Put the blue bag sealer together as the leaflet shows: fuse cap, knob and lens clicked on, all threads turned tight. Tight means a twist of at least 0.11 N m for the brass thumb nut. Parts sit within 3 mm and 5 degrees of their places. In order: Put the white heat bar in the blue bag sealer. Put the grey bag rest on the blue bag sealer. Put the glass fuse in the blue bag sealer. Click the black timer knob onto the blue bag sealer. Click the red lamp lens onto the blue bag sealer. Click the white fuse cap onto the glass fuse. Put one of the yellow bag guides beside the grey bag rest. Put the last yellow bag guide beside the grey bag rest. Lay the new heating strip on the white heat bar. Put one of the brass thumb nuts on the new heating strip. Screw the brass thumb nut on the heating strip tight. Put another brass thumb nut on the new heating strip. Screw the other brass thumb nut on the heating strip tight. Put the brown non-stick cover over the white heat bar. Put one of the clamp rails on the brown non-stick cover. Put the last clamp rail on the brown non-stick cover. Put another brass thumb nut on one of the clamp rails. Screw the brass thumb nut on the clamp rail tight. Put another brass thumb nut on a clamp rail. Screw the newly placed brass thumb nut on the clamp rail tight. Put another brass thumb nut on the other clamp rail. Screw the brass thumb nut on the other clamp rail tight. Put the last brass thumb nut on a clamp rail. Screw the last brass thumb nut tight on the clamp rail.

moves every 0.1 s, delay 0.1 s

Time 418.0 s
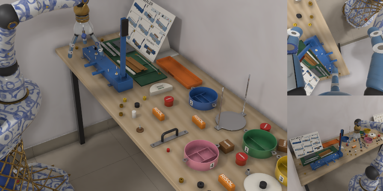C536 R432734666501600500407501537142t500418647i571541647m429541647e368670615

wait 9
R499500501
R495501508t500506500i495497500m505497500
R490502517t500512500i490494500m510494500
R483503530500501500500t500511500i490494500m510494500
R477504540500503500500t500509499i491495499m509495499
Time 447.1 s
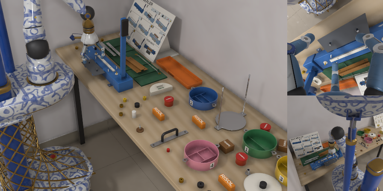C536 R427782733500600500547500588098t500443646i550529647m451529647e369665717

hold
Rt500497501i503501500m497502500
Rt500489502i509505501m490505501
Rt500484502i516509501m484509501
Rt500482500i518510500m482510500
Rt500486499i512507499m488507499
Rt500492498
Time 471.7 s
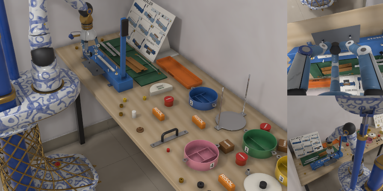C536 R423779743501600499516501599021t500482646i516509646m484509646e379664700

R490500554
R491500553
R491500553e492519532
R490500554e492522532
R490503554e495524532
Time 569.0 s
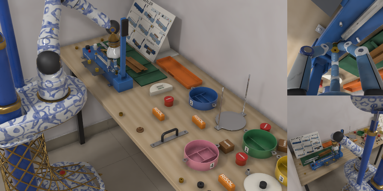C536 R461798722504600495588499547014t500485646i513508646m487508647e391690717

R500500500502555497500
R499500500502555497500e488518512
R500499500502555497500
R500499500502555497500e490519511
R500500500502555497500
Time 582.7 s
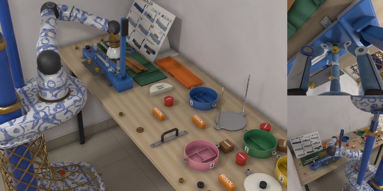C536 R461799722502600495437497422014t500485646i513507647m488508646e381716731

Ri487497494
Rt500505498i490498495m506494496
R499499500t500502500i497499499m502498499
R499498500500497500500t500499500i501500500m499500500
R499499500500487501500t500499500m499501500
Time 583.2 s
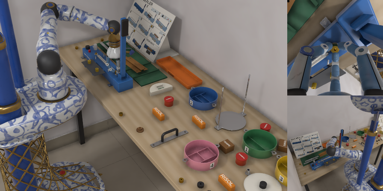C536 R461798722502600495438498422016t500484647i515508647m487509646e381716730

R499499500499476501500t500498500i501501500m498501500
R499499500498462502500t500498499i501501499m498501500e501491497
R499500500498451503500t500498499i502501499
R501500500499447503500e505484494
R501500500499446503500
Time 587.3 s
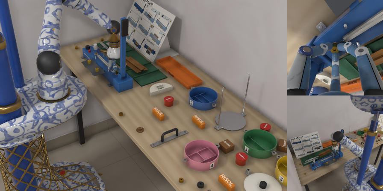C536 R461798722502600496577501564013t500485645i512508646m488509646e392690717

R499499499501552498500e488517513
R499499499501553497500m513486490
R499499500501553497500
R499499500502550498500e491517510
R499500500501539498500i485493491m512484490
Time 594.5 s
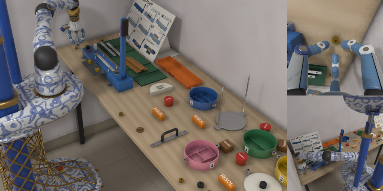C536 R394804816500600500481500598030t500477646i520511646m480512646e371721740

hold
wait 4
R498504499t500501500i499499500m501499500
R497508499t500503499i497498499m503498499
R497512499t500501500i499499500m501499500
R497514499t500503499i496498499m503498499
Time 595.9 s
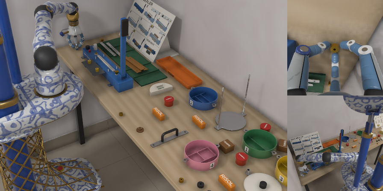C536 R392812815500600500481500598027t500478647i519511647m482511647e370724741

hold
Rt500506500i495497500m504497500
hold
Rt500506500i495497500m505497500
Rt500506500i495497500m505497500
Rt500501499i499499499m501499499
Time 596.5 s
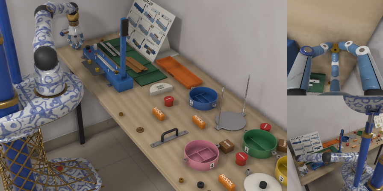C536 R392812815500600500481500598016t500485648i514508648m486508648e370724741

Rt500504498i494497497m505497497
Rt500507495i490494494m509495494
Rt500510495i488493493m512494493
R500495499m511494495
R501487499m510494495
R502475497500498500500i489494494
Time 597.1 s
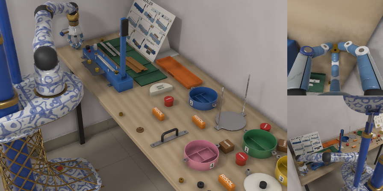C536 R392810815500600500481500598014t500485646i513508646m487508646e370723740

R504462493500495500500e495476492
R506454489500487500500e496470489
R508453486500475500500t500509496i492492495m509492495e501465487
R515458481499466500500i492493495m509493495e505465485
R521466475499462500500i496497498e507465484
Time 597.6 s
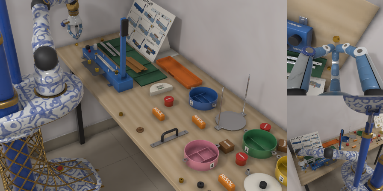C536 R396788810500600501454499589000t500492643i506504643m493504643e369705734

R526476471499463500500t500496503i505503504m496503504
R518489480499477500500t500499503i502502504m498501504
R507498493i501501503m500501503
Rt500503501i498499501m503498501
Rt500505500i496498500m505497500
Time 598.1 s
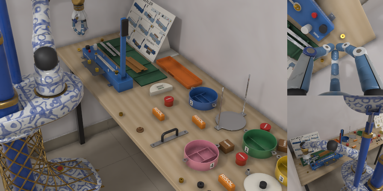C536 R404780801500600500422499562004t500490647i509505646m491505647e372696729

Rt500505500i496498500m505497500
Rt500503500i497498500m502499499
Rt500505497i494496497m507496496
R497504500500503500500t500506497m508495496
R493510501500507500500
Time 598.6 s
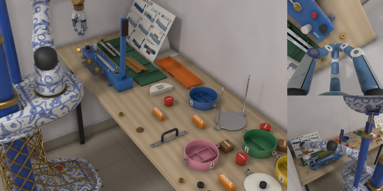C536 R404780801500600500422500563000t500493647i507504647m493504648e372696729

R489517503500517500500
R486523504500530500500m507496496
R486527504500536500500
R488529504501538500500e484520507
R492530503501537500500t500505497e486521507
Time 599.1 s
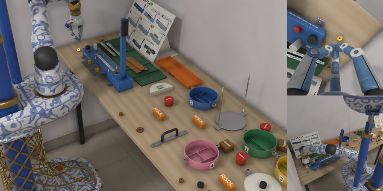C536 R398793802500600500460500592000t500493647i507504647m494504648e365705732

R496529501500534500500e490521507
R500527502500525500500m506497496e496519507
R501525505501512500500
R501517507501504500500
R501506508
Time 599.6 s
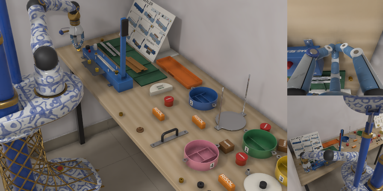C536 R396808804500600500505500600000t500493647i507504647m494504648e364715737

R501501509500500500500t500504498
R501500509
R500500506
hold
hold
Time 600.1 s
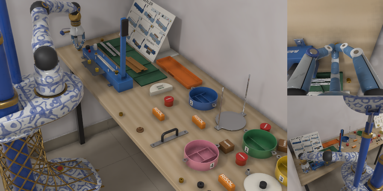C536 R396809808500600500506500600000t500493647i507504647m494504647e366718738

R501499500
R501496502t500502498i497498497m504499497
R500493504t500493499i504502499m496503499
R500494504501500500500t500485500i512507500m488508500
R500496504t500484500i513508500m486509500
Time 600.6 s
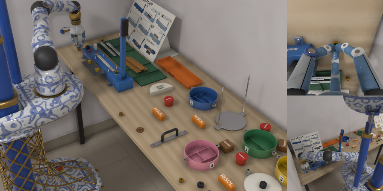C536 R396807810500600500506500600008t500486646i510506646m490506646e367717738

Rm489506500
Rt500496500i505503500
hold
hold
R501506500t500502500i499499500m501499500
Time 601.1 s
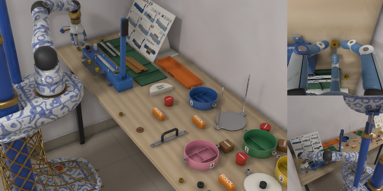C536 R396806810500600501506499600031t500476647i520512646m480512646e367718738

R501512499t500503499i497498499m503497499
R501512499t500502500i499499500m501499500
R500510499t500502499i497498499m502498499
R500506500t500505498i494496497m506497497
Rt500501500i499500500m501500500
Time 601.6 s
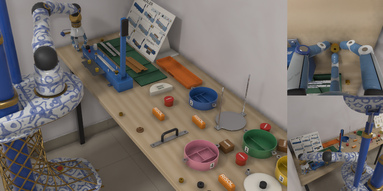C536 R397812810500600501505499600023t500480645i516509645m483510645e368720739

Rt500503499i497498499m504498499
Rt500497501i504502502m497502502
Rt500500501i501500501m499500501
Rt500502502i499499502m501499502
Rt500503501i497499501
Rt500505500i496498500m504498500
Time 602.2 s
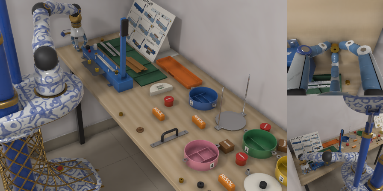C536 R397812810500600501506499600019t500482647i515508647m484509647e368720739

Rt500506500i495498500m505497500
Rt500501500i499500500m505497500
Rt500503498i496498498m504498498
Rt500506496i492495495m508495495
Rt500509496i490493494m509495494
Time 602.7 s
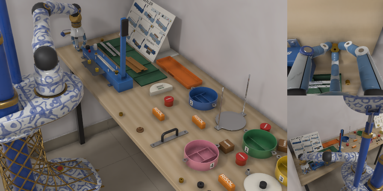C536 R397812810500600501506499600015t500484647i513508647m487508647e368720739

hold
R500498500i491494495
R500491500t500508496m508494495
R500481500500499500500
R500467499500496500500e498485495
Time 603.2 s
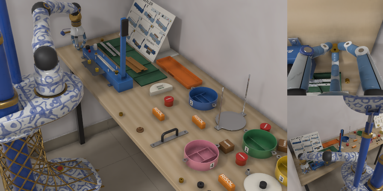C536 R397808810500600501505499600014t500484647i513508646m488508646e368718739

R500456499499491500500i490494495m509494495e499481493
R502452496499479500500t500509496i490493494
R507455492499467500500
R515463483499463500500
R523472476499462500500
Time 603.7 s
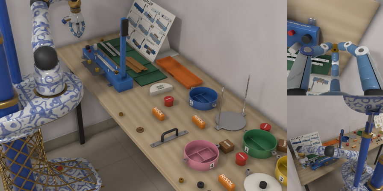C536 R400784806500600501460500592014t500484646i513507646m488508646e370703733

R527483470499461501500e510472484
R530492467499461500500
R531497466499461500500
R532501465499462500500
R531506465499462500500e517482487
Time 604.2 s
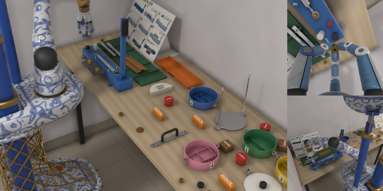C536 R417779788499600500408499540014t500484646i513507646m488508646e378688723

R529511467499463499500
R523521475499473499500
R515529483499485500500
R507525492499493500500
R502516498
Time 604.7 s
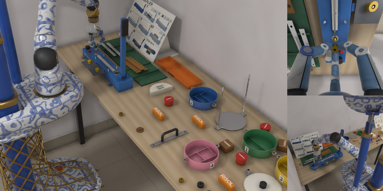C536 R428791777499600499400499498014t500484646i513507646m488508646e386686722

R500508499
hold
hold
Ri491493495m509493495
hold
R499501500502500499500
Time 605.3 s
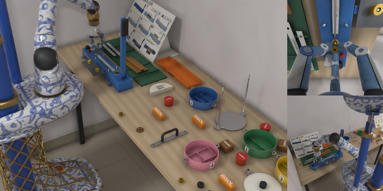C536 R428793777500600499400500498014t500484646i513507646m487507646e386686723

R498504500
R498504500501500499500
R500504500
R500504500
R500505500
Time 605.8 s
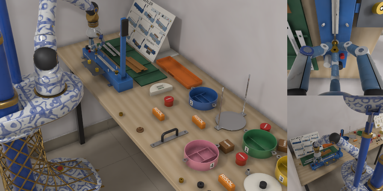C536 R427795777501600501400501498014t500484647i513507646m487507646e385686723

R500505500e498504503
R500505500
R500504500
hold
R500501500
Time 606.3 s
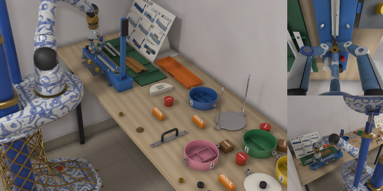C536 R427798777501600501400501498014t500484646i513507646m487507646e385688724

hold
hold
R500499500501510500500
R500499500501522500500
R500499500501537500500e488506505
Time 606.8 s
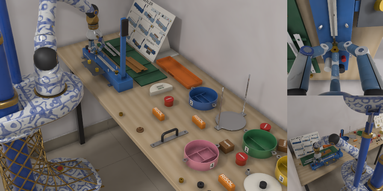C536 R427798777501600502401501514014t500484647i513507646m488507646e384688724

R500499500501550501500
R500499500501556501500e484510507
R500499500501557501500
R500499500501557500500m508492495
R500499500501557500500e484513507
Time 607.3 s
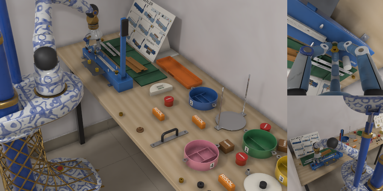C536 R427798777502600502463499593014t500484647i513507646m487507646e376693728

R500499500501557501500
R500499500501557501500e486514506
R500499499501557501500
R499499500501556500500e487513505
R499499500501556501500
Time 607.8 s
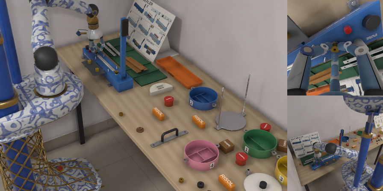C536 R428798777502600501566498575014t500484647i513507646m487507647e368701731

R499499500501557501500e489514505
R499499500501557501500
R499499500501557500500e490514504
R499499500501557500500
R499499500501557501500e491514504
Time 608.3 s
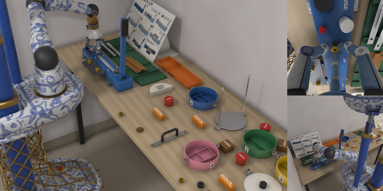C536 R428798777501600500597499475014t500485646i513508646m487508647e363709734

R499499500502557501500
R499499501501557500500
R499499500501557501500e494513503
R499499501501557501500
R499499501501557500500e495511502
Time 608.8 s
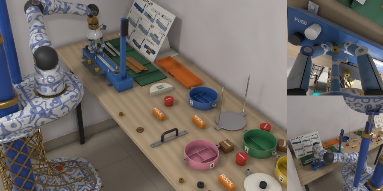C536 R427798776501600501521500402014t500485646i513508647m487508647e359716735

R499499500501552500500
R499499501501532500500
R500499501501511500500
hold
hold
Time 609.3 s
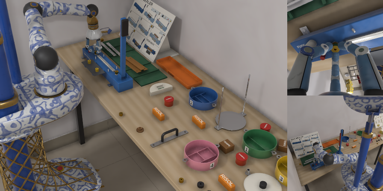C536 R427798776501600501471502404014t500485646i514508647m488508646e358718736

R500500500500500500500
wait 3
R500500500500500500500
hold
hold
Ri488493494m507491495
Rt500506497i492495496m505493496
R500499500500498500500t500502499i498498499m502498499
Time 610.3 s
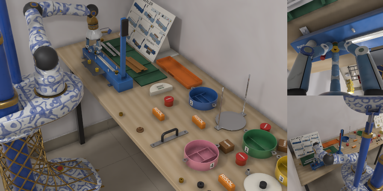C536 R427798776501600501470502405014t500485646i514508647m488508646e358718736

R500499500500495500500t500499500i501500500m499500500
R501499500499486500500t500499500i501501500m499501500
R501499500499475500500t500498500i501501500m498501500
R501500500499462500500t500498500i502500500m498501500e504494499
R500500500499452500500t500497500i502500500m498501500
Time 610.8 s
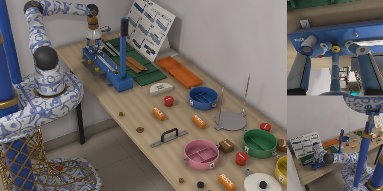C536 R427798777501600501508500400019t500482647i516509647m486509647e359716735

R500500500499449500500m498501500e505490498
R500500499499448500500i501501499
R500500499499448500500i500501499m498500500e506490498
R501500500499448500500
R500500500499448500500e508488497
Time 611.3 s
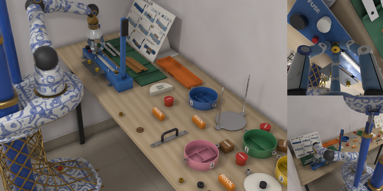C536 R427798777501600500588499453023t500480647i518510646m483510647e363710734

R500499500500448500500e507489497
R500499500500448500500
R500499500499448500500
R500500500499449500500e509489497
R500500500500449500500
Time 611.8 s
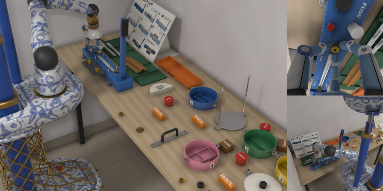C536 R427798777501600500587499550024t500480647i517510646m483510647e367703732

R500500500500448501500e510489496
R500499500499448500500
R500499500499448500500
R500499500500448500500e513488494
R501500500500448500500
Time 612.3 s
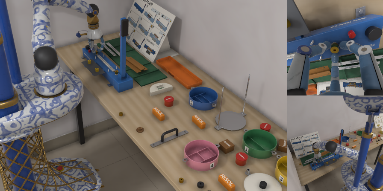C536 R427798777500600500505500600024t500480647i517510646m483510647e374696729

R500500500500448500500e512490495
R500499500500448500500
R500499500499448500500
R500500500499448500500e514492495
R500500500500453500500
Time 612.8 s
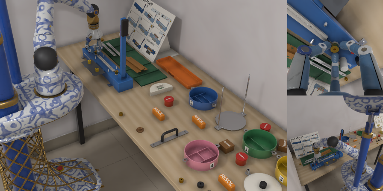C536 R427798777500600500418500557024t500480647i517510646m483510647e382691726

R499499499500473500500
R500499499500492500500
R500500500
hold
Rt500504500i498499500m503499500
R500500500500501500500t500505500i496498500m504498500
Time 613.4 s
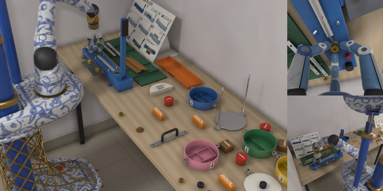C536 R427798777500600500406500535023t500480647i517510646m483510647e384689725

R500500500500504500500t500505500m504498500
R500500500500513500500t500500499i496498500m504497500
R500500500500525500500t500500499i496498500m504497500e491505504
R500500500500540500500t500503499i498499499m502499499
R500500499501551500500t500508498i494497497m505497497e485509506
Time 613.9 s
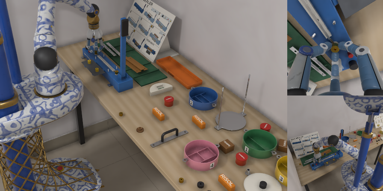C536 R427798777500600500421500561016t500482647i514508647m487507647e380691727

R500500499501556500500t500511496i490495494m509495494
R499500500500557500500t500510496i489494494m511493494
R499500500500556501500e485513506
R499499500501557501500m510493494
R499499501501557500500
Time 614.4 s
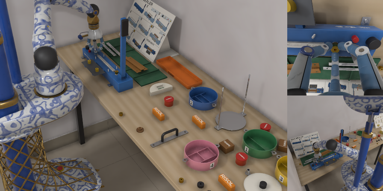C536 R427798777500600500516500599014t500485647i513508646m487508647e372697730

R500500501500556500500e486514506
R500500500500557500500
R499499500501557500500e488514505
R500499500501556500500
R500500501501556500500e490514504
